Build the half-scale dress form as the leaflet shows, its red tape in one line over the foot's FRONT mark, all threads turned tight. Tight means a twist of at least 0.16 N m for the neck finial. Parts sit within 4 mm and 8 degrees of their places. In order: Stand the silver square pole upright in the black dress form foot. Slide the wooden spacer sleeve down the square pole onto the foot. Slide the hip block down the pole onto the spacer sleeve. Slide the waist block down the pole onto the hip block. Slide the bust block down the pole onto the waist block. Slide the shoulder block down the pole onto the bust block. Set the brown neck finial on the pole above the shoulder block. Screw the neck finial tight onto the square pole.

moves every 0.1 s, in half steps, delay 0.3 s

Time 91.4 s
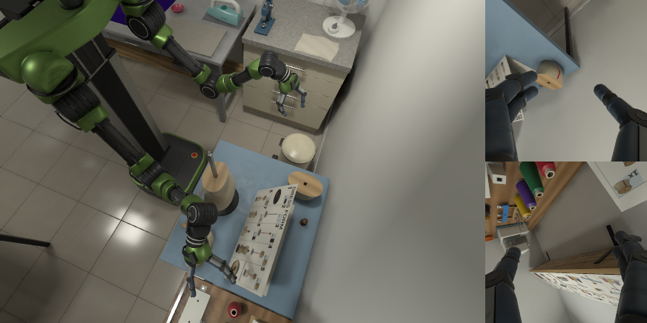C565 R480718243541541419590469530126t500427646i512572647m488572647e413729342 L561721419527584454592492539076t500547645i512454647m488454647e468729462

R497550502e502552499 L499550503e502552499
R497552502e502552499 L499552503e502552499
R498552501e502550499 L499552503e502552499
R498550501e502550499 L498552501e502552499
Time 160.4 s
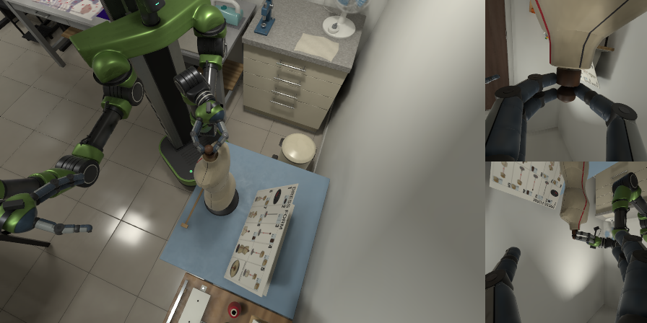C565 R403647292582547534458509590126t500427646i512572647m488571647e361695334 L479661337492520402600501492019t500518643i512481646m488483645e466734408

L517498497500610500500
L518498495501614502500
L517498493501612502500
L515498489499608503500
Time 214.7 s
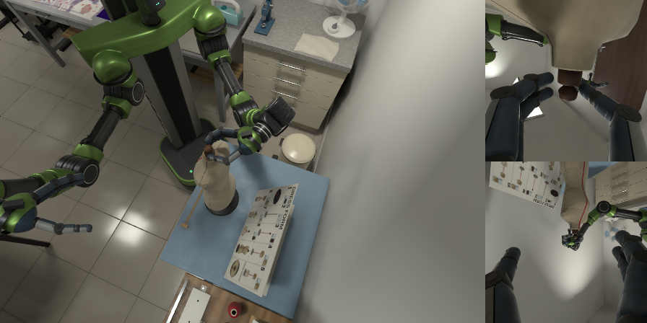C565 R403647292582547534458509590126t500427646i512572647m488571647e361695334 L480662337404521484517500401032t500525645i512476647m488476647e509717411

Lt500487493i500510494m500507495
Lt500479489i500517492m500516493
L500498504t500481491m500514494
Lt500480491i500519493m500516494
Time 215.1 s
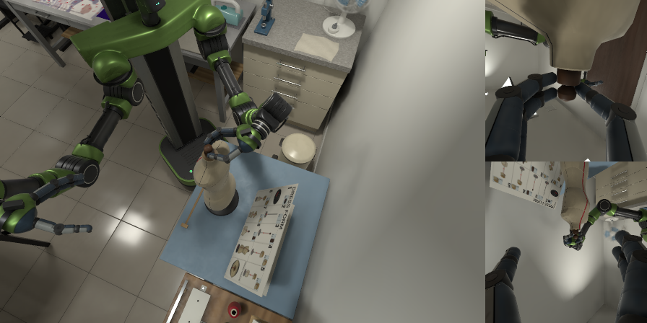C565 R403647291582547534458509590126t500427646i512572647m488571647e361695334 L480662337404520480521500402023t500520645i512479647m488482646e509720411

L501498502500506500500t500481492
L501498502500514500500
L503498501498526501500
L502498499498534501500
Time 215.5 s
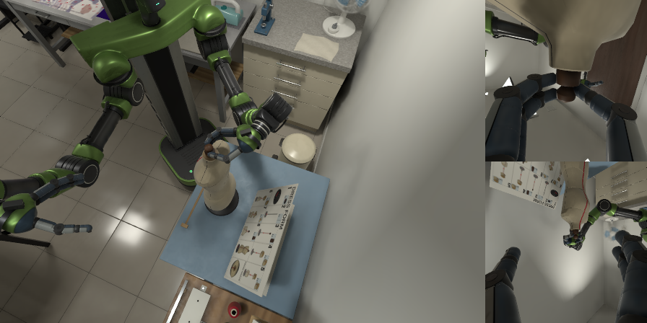C565 R403647292582547534458509590126t500427646i512572647m488571647e361695334 L480662337404521480521500402019t500518643i512480646m488483645e509720411

L501498497498540501500
L501498497499542498500
L501498497497542499500
L502498499497540499500t500483493i500519493m500518492
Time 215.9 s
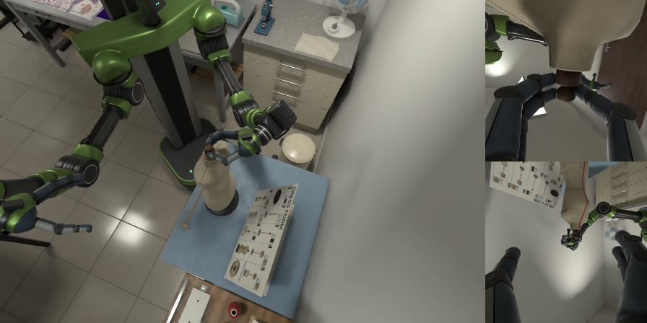C565 R403647292582547534458509590126t500427646i512572647m488571647e361695334 L480662337402520494506501400019t500517643i512480646m488483646e509716410

L500496500498534501500
L499496503498528501500
hold
hold
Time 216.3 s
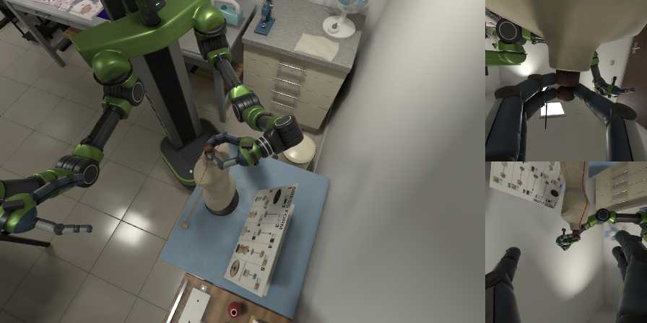C565 R403647291582547534458509590126t500427646i512572647m488571647e361695334 L480662336404520518482501402018t500516643i512481646m488482646e509703408

hold
hold
hold
hold
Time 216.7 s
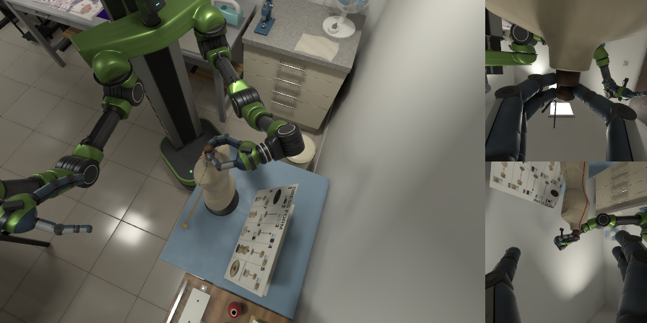C565 R403647291582547534458509590126t500427646i512572647m488571647e361695334 L481662336406520526473500404018t500516643i512481646m488482646e508694407

L498496508t500484494i500519493m500519492
L498494508
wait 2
Lt500488496i500514495m500514495
Lt500496499i500505499m500505499
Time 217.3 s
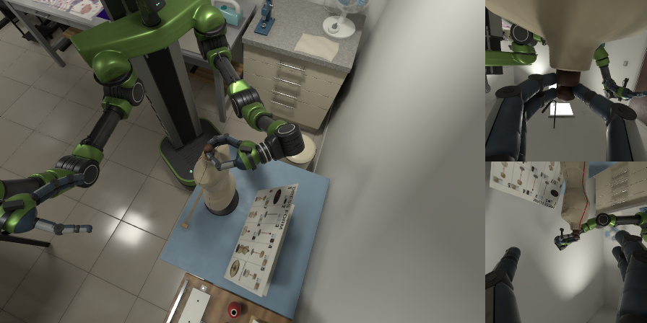C565 R403647291582547534458509590126t500427646i512572647m488571647e360695334 L480662336406520526473500404018t500517643i512481646m488483646e508694407

Lt500501500i500499500m500499500
Lt500502500i500498500m500498500
Lt500503500i500497500m500496500
Lt500503500i500496500m500496500
L500500504t500508501i500493500m500492500
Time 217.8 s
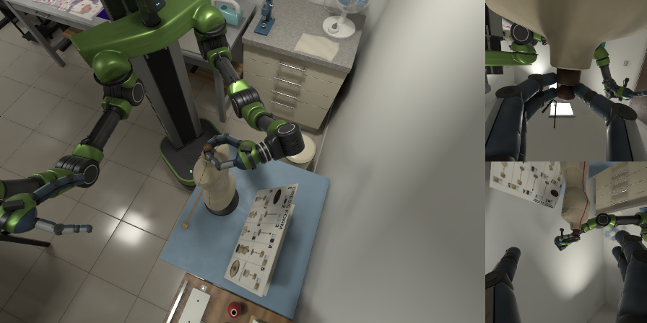C565 R403647292582547534458509590126t500427646i512572647m488571647e360695334 L480661336406520526473500404021t500519644i512480647m488482647e508694407

Lt500510502
Lt500507502i500496500
Lt500503501i500499500
hold
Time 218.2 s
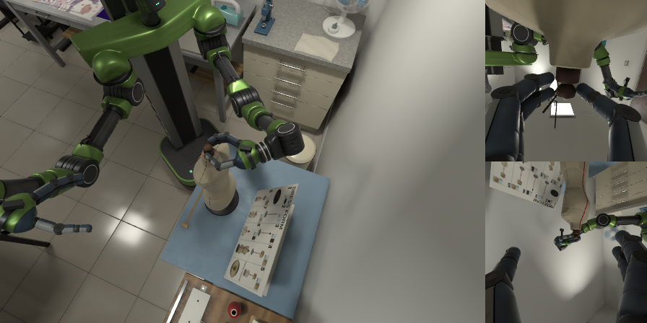C565 R403647292582547534458509590126t500427646i512572647m488571647e361695334 L480661336406520527473500404032t500524644i512474647m488476647e508693407

hold
hold
hold
L500502504
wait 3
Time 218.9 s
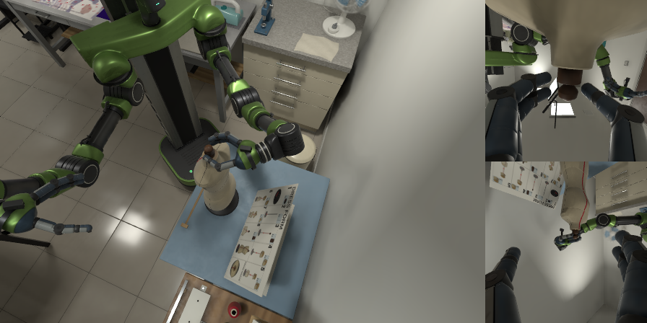C565 R403647292582547534458509590126t500427646i512572647m488571647e361695334 L480661336406520527473500404040t500529645i512472647m488472647e508693407

L501500502500486496500t500502500i500498500m500498500
L502500503500468491500
L501502506499446487500m500498500
L501502513499434487500
L499502514498434488500
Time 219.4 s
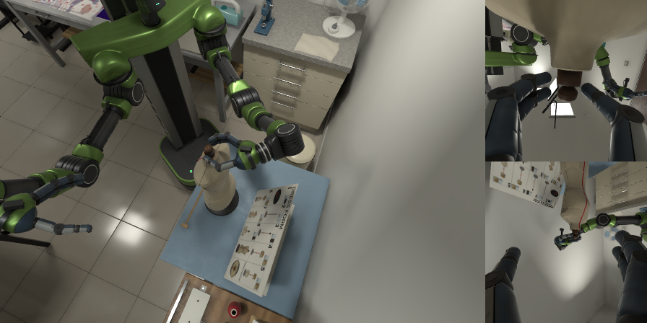C565 R403647292582547534458509590126t500427646i512572647m488571647e361695334 L480662336405521525474500403041t500530645i512472647m488472647e508695407

L499500514499444489500t500496500i500505500m500504500
L499498510499464494500t500488500i500512500m500512500
L499498507501482497500t500488500i500512500m500512500
Lt500488500i500511500m500512500
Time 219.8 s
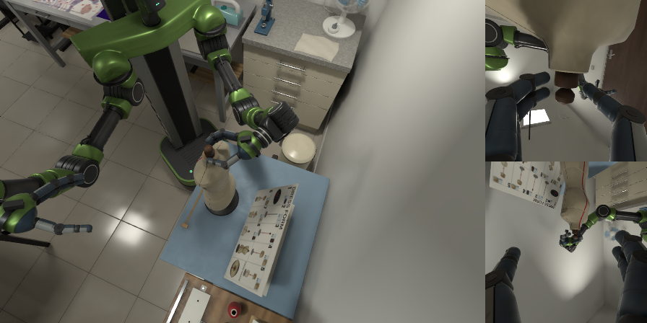C565 R403647292582547534458509590126t500427646i512572647m488571647e361695334 L480663336404528493508501400044t500531645i512470647m488470647e509712409

Lt500495498i500505498m500504499
Lt500486494i500512495m500509496
Lt500477489i500519492m500516493
Lt500477489i500519492m500516493
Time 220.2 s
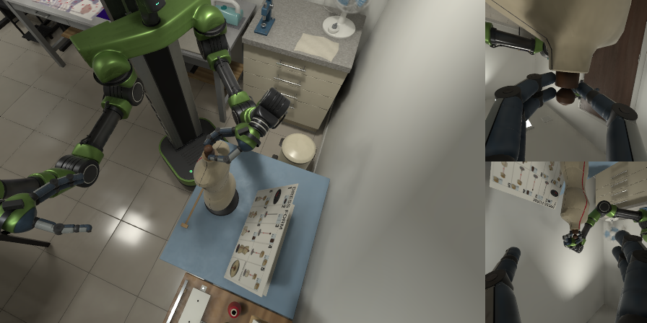C565 R403647292582547534458509590126t500427646i512572647m488571647e361695334 L480663336408531477524500403026t500522646i512478648m488480647e508717410

L499498503500502500500t500477489i500521492m500518493
L501500502500510500500t500478490
L500500500500520500500
L502500499500534500500t500479491
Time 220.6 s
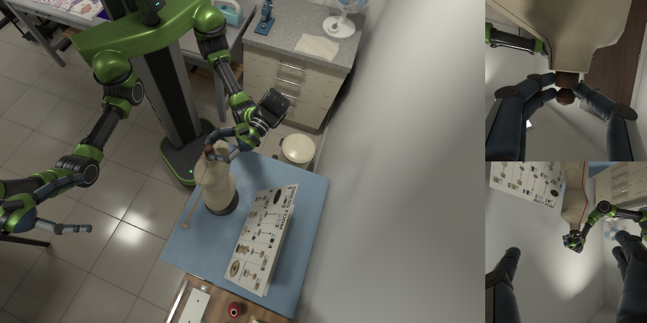C565 R403647292582547534458509590126t500427646i512572647m488571647e361695334 L480663336408531477524500403023t500520644i512479647m488481646e508717410

L501500497500544500500
L501500497500550500500
L500504496502552499500t500483493i500520492
L498504497502546499500
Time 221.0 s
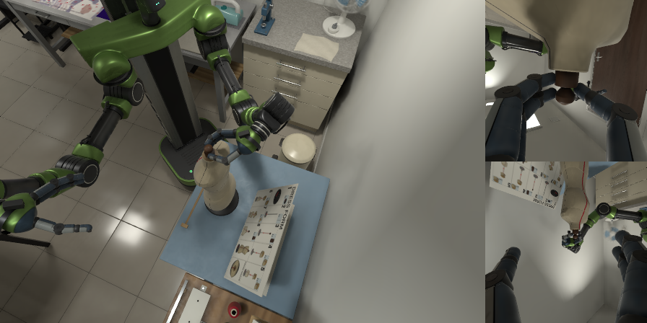C565 R403647292582547534458509590126t500427646i512572647m488571647e361695334 L480662336406531489511500401020t500518643i512480646m488481646e508714409

L498504497500538500500t500484494m500518492
L498504501500524500500
hold
hold
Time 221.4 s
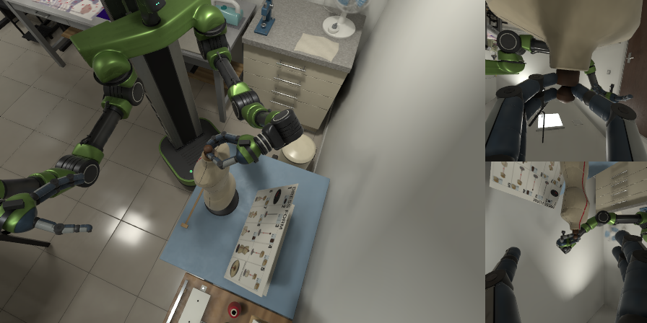C565 R403647292582547534458509590126t500427646i512572647m488571647e361695334 L481662336406532516484500401017t500515642i512481646m488482646e508699408

L497504504
hold
hold
Lt500491497i500509497m500508497
Lt500499500i500500501m500500501
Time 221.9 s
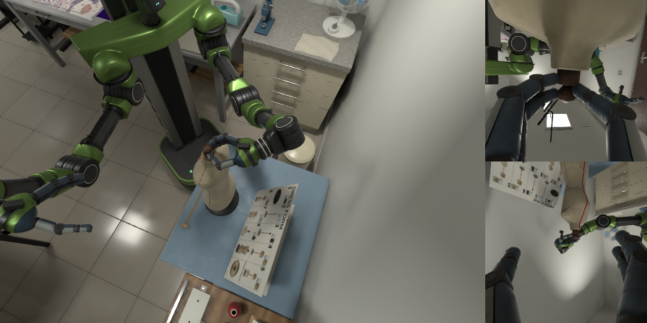C565 R403647292582547534458509590126t500427646i512572647m488571647e361695334 L481662335408531522476500403016t500516643i512482646m488484645e507691407

Lt500501500i500498500m500498500
Lt500503500i500497500m500497500
Lt500504500i500497499m500496499
Lt500510501i500491500m500491500
Lt500515502i500490500m500487500
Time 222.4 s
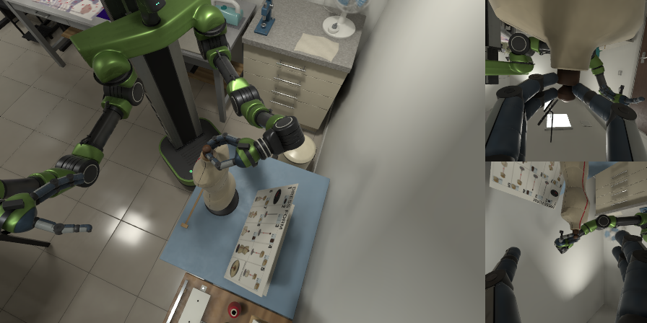C565 R403647292582547534458509590126t500427646i512572647m488571647e361695334 L480662335408531523476500403019t500517643i512481647m488482646e507691407

Lt500513502m500490501
Lt500506501m500495500
Lt500501501m500499501
hold
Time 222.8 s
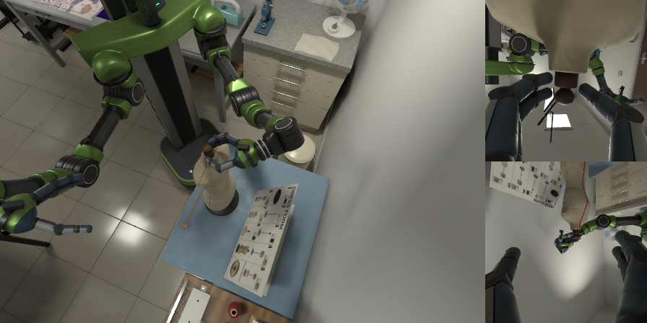C565 R403647291582547534458509590126t500427646i512572647m488571647e361695334 L480663335408532523476500403040t500529644i512472646m488472646e507692407

hold
hold
L505494504
L513488502
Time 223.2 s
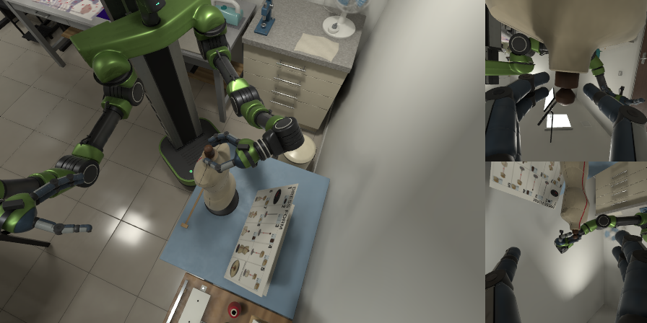C565 R403647292582547534458509590126t500427646i512572647m488571647e361695334 L480663335408532523476500403046t500532645i512470646m488469647e507691407

L524478498
L534470495
L535470496
L524478502500500500500
hold
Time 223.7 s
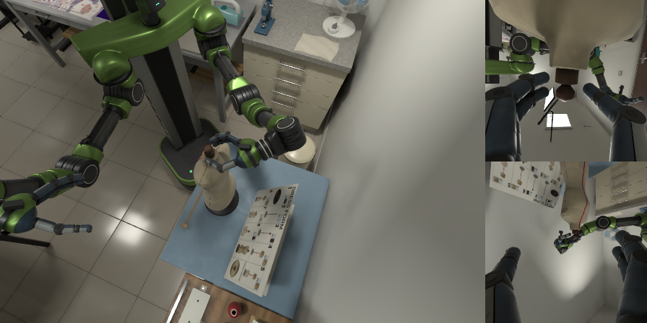C565 R403647292582547534458509590126t500427646i512572647m488571647e361695334 L482661335408531523476500403046t500532646i512470646m488469647e508688408

hold
hold
hold
hold
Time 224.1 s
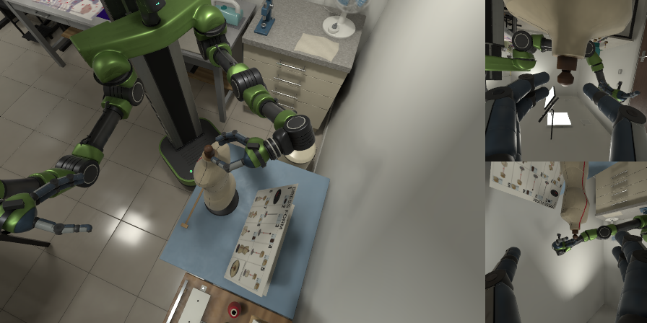C565 R403647292582547534458509590126t500427646i512572647m488571647e361695334 L487657333408531523475500403046t500532646i512470646m488469647e508671411

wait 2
L508494507500494500500
L521488509500488500500
L540478514501476497500
L553470521501466497500
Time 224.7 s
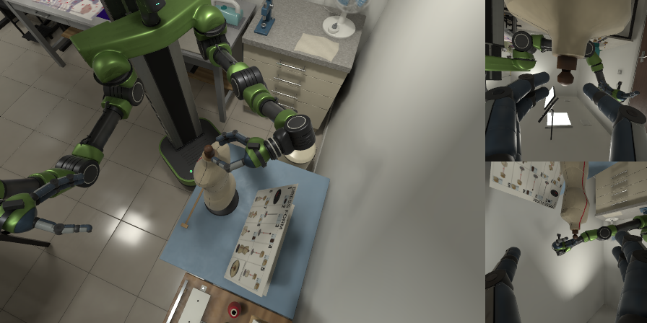C565 R403647292582547534458509590126t500427646i512572647m488571647e361695334 L487657333408531523476500403046t500532646i512470646m488469647e508671411

L561464530500458500500
L557462537499456503500
L543468535497464504500
L528476530497474504500
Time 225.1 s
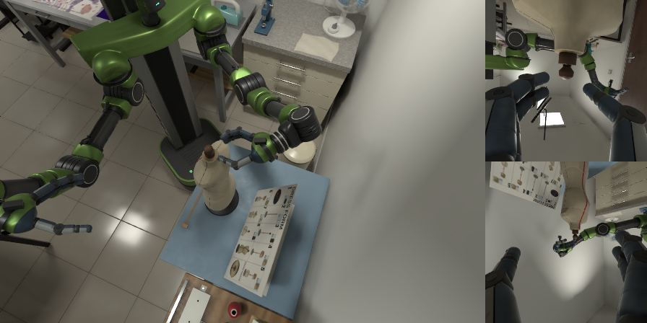C565 R403647291582547534458509590126t500427646i512572647m488571647e361695334 L492654334406533513487501401046t500532646i512470646m488469647e513680411

hold
L506494510
hold
hold
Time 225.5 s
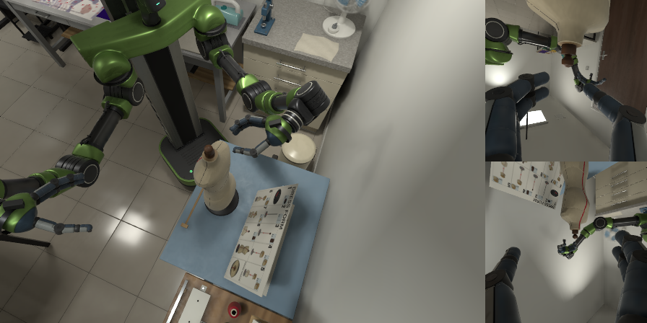C565 R403647292582547534458509590126t500427646i512572647m488571647e361695334 L501649338405531491509500400046t500532646i512470646m488469647e519692413

hold
hold
hold
hold
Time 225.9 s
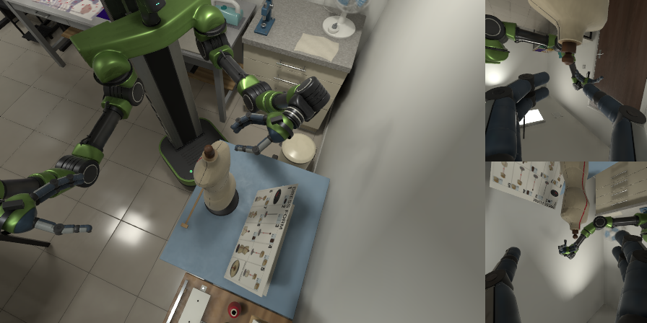C565 R403647291582547534458509590126t500427646i512572647m488571647e360695334 L501649339405531489512500401046t500532646i512470646m488469647e520693414

hold
hold
hold
hold
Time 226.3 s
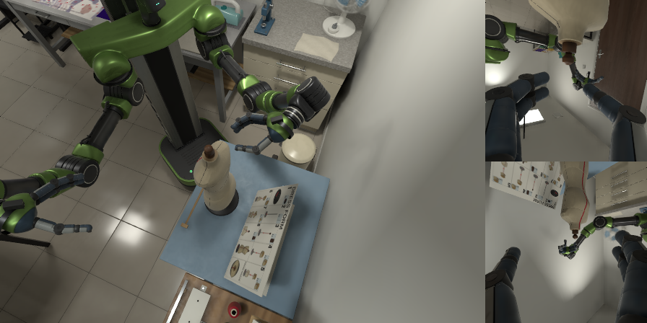C565 R403647292582547534458509590126t500427646i512572647m488571647e361695334 L501649339405531489512500401046t500532646i512470646m488469647e520693414

hold
hold
hold
hold
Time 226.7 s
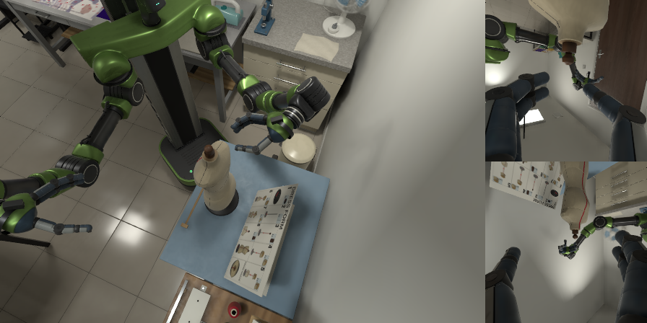C565 R403647292582547534458509590126t500427646i512572647m488571647e361695334 L501649339405531489511500401046t500532646i512470646m488469647e520693414

done
